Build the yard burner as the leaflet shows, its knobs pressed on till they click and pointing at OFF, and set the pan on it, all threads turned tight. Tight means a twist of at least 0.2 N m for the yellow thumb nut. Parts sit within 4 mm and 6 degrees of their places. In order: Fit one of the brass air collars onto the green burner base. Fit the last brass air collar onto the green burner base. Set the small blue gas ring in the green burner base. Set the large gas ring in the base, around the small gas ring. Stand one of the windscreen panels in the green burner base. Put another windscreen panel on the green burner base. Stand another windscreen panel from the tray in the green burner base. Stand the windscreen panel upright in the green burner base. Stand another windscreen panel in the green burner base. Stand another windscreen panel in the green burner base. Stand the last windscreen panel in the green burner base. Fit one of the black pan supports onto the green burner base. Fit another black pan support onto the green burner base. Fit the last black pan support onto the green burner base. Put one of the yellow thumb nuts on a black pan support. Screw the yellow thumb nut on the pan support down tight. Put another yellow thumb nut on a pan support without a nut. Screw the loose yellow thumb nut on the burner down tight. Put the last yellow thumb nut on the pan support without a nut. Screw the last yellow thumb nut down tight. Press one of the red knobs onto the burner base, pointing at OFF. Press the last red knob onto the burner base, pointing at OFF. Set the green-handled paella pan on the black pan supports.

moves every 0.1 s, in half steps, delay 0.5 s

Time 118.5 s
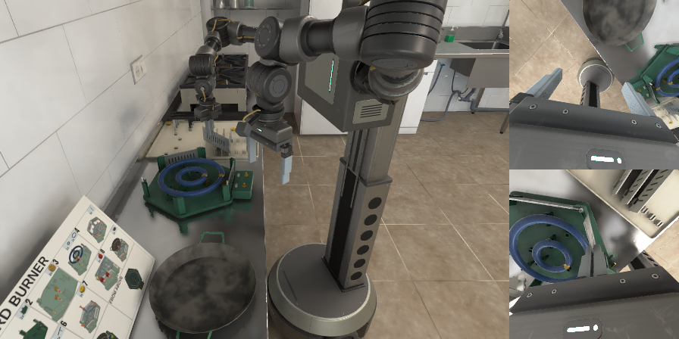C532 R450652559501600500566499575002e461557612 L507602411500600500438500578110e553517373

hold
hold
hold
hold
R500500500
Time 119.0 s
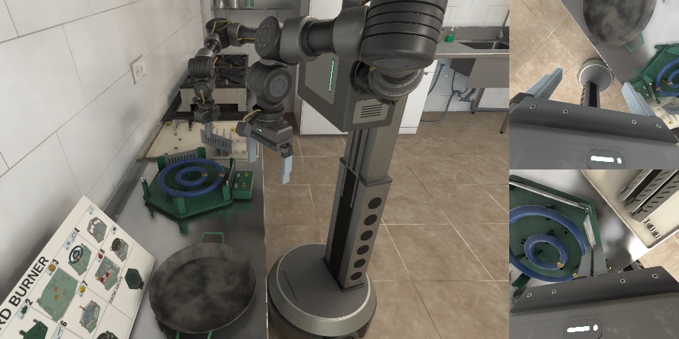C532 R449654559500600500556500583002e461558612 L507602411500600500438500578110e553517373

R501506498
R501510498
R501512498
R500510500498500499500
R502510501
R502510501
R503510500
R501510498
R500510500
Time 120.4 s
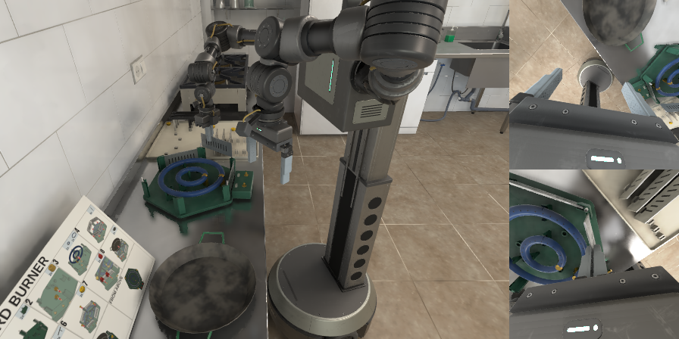C532 R449659559501600500556500583002e461561611 L507602411500600500438500578110e553517373

hold
hold
hold
hold
R502514501
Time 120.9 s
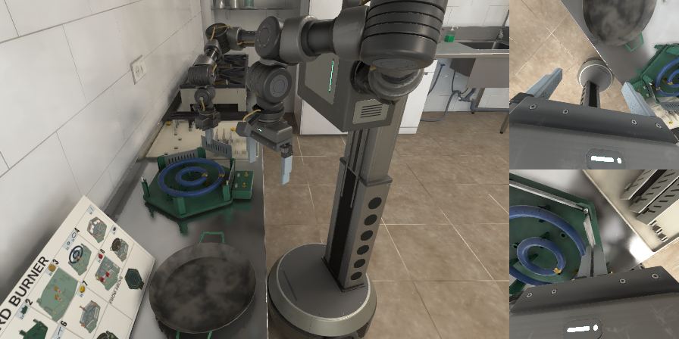C532 R449662559501600500556500583002e461563611 L507602411500600500438500578110e553517373

R502532501e498514493
R502546501
R500550500
R501548498
R501546498
R500534500
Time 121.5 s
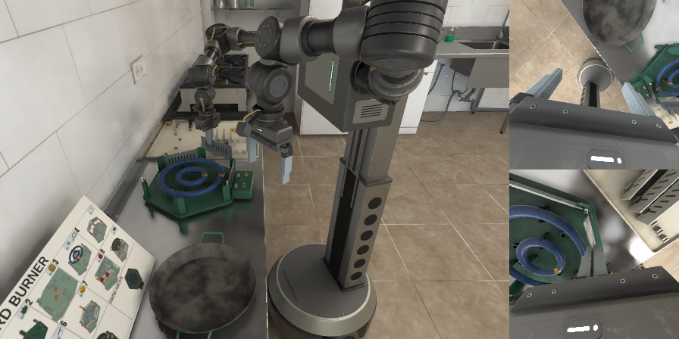C532 R449662559501600500556500583002e461564611 L507602411500600500438500578110e553517373

R500524500
R500512500
hold
hold
R500500500502500501516
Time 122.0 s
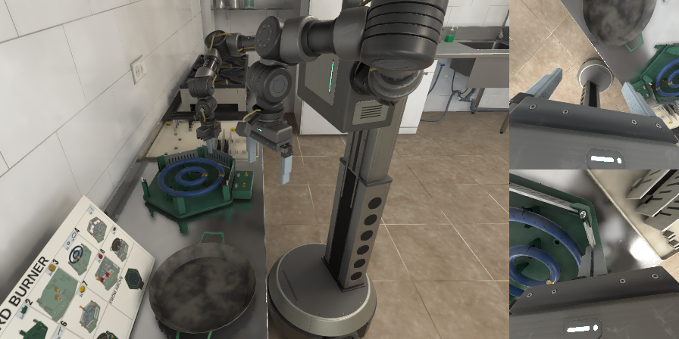C532 R449674559501600500556500583002e460571608 L507602411500600500438500578110e553517373

hold
hold
hold
R500496500
R502478501
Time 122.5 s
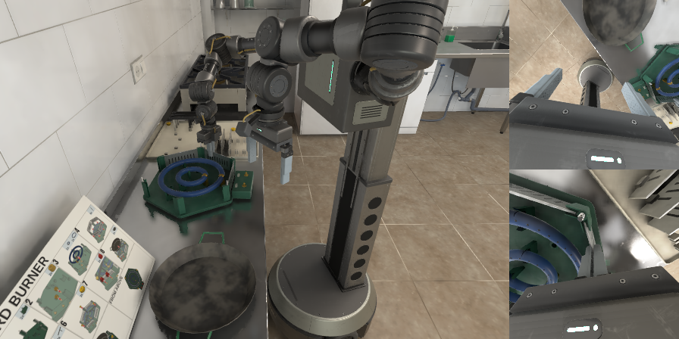C532 R449677559501600499556500583002e460573608 L507602411500600500438500578110e553517373

R502456501500498500504
R502436507500492500500
R505430514500484500500
R512448527500466500500e510458530
R518474539500446500500e515472537
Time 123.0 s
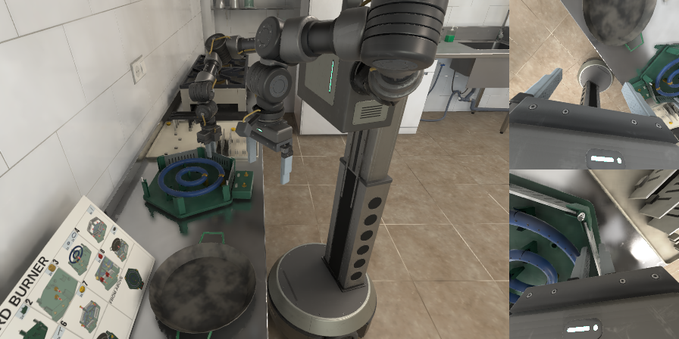C532 R449677559501600500556499583018e460573607 L507602411500600500438500578110e553517373

R521494549500430497500e518480542
R521502554500422497500
R521508551500418500500
R521508549499416502500
R521512549500416500500
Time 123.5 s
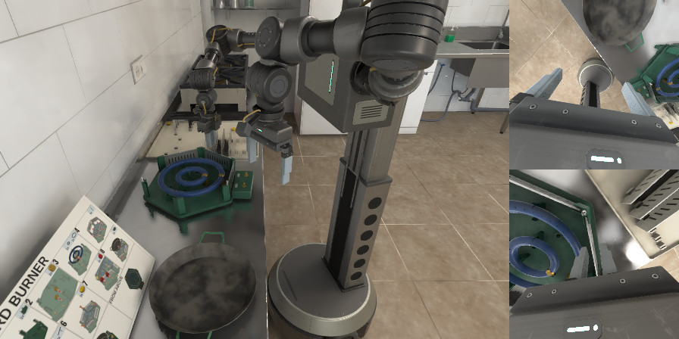C532 R450664561500600500547500588022e461564612 L507602411500600500438500578110e553517373

R521510549500416500500
R519512545500416500500
R520510543500416500500e528508539
R518510542500416500500e528508536
R517510541500416500500e528506536
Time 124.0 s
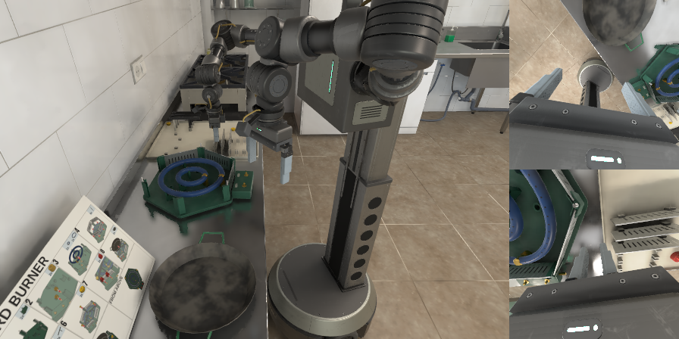C532 R455665573500600500484500599022e466562623 L507602411500600500438500578110e553517373

R515510537500418500500e524502531
R514508534500422500500e527508534
R514506531500432500500e530516533
R514508531500444500500e528514529
R513508533500462500500e526506528
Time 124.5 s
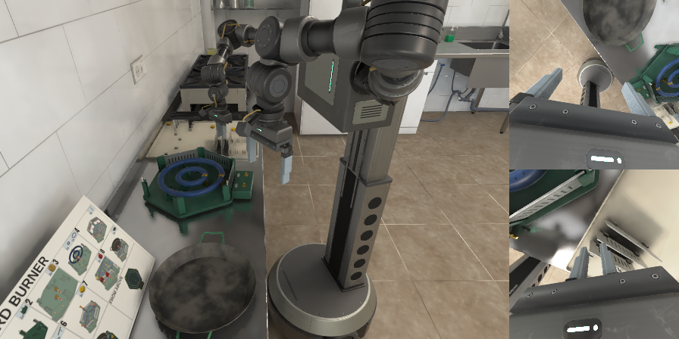C532 R460667584500600500424500565022e473563632 L507602411500600500438500578110e553517373

R514508534500478500500e524502524
R512506530e521498521
R509504522
R506502515
R504504511
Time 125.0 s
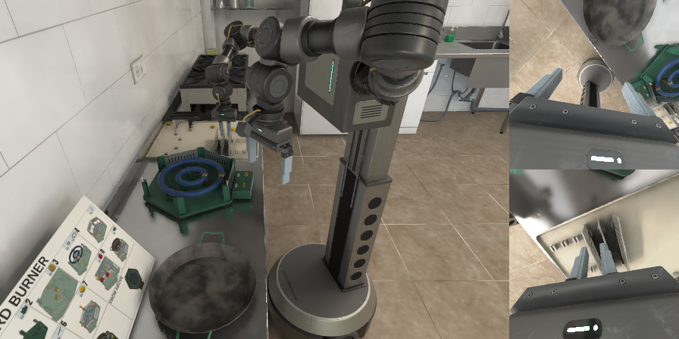C532 R463669592500600500401500510022e479566640 L507602411500600500438500578110e553517373

R502502507
R502502504
R502500501
R502500501
hold
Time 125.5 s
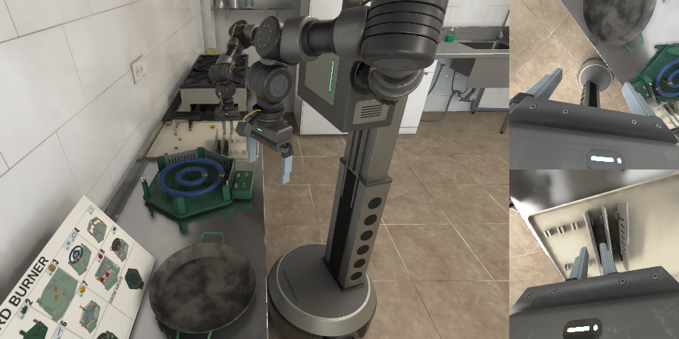C532 R466671599500600500400500500022e484565645 L507602411500600500438500578110e553517373

hold
hold
R502518494
R503538490
R502556491498498499500
R499556494
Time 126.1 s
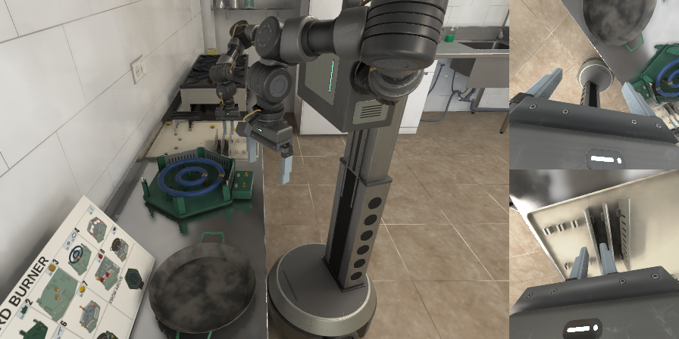C532 R466671600500600500400500500022e485566646 L507602411500600500438500578110e553517373

R500548500
R500534500
R502518501
hold
R500500500
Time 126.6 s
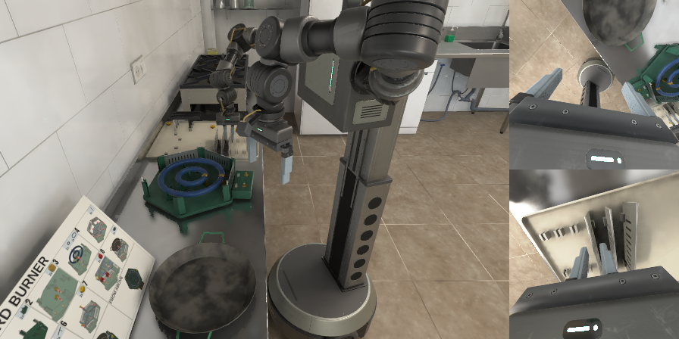C532 R466679599500600500400500500022e483569643 L507602411500600500438500578110e553517373

R500500500500500500478
hold
hold
hold
hold
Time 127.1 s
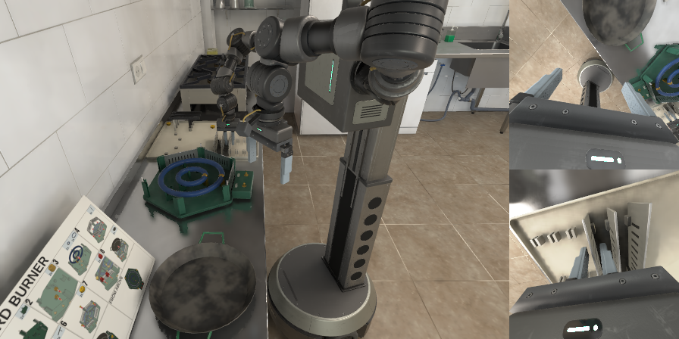C532 R467685599500600500400500500022e481573641 L507602411500600500438500578110e553517373

hold
R500480500
R500458500
R498434499
R500420500
R500408500
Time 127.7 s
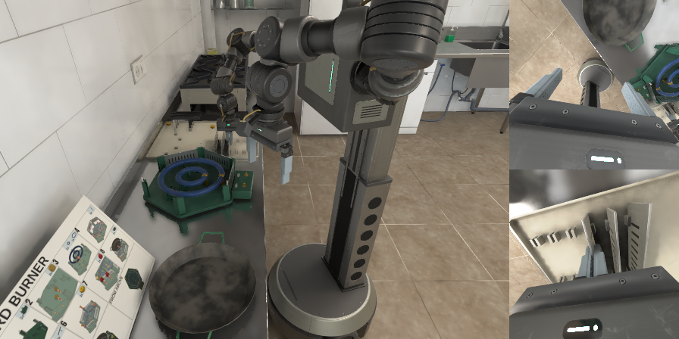C532 R466685599500600500400500500003e481573641 L507602411500600500438500578110e553517373

R501404498e515450519
R500408500
R500418500
R500434500
R502452501
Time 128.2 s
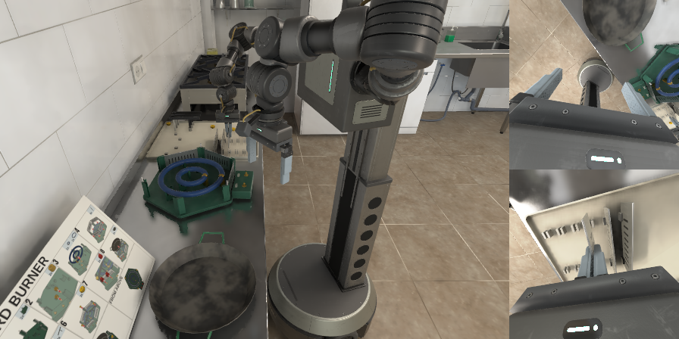C532 R466672599500600499400500500003e484568645 L507602411500600500438500578110e553517373

R500474500
hold
hold
R500500500
hold
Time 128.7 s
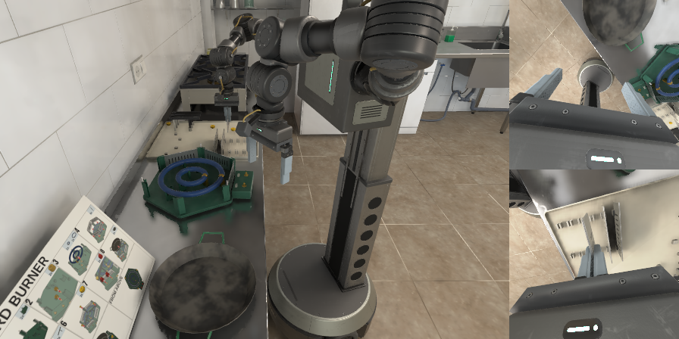C532 R466652599500600500400500500003e488558649 L507602411500600500438500578110e553517373

B500500504
B500500515
B500500532
R498498496 L502500497 B500500548
B500500560
L505502494 B500500567
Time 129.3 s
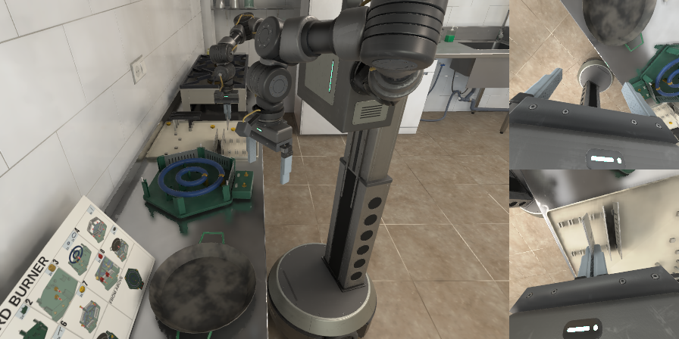C532 R466650599500600500400500500003e489557649 L507602411500600500438500578110e553517373

R502498497 B500500570
B500500569
B500500563
B500500553
B500500540
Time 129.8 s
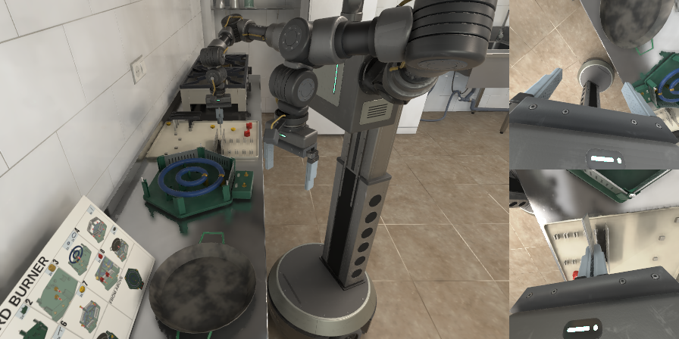C532 R457650583500600499401500487003e472557636 L522602402500600500428500569110e572517370

B500500525
R499500504 L496498502
L495498504
R499500504
hold
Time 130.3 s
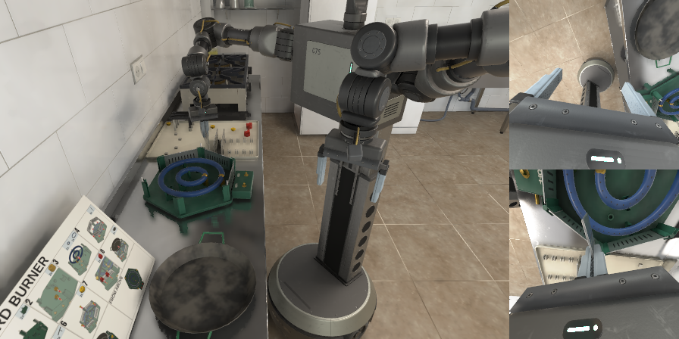C532 R446650550500600500407500463003e447557605 L552602391500600500413500550110e609518372

hold
hold
R485500493500512500500
R469504491500526500500
R460506489500544500500
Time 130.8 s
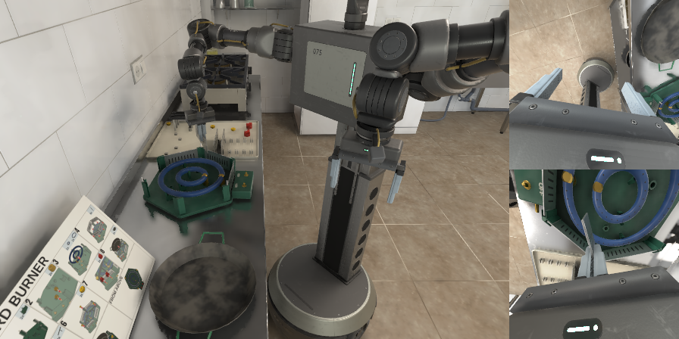C532 R444650544501600500409500459003e444557599 L557602390500600500411500546110e615517373

R462506491500556500500
R463504489500570500500
R463502489500578500500
R463502489500584503500
R463504489500584503500e492498484
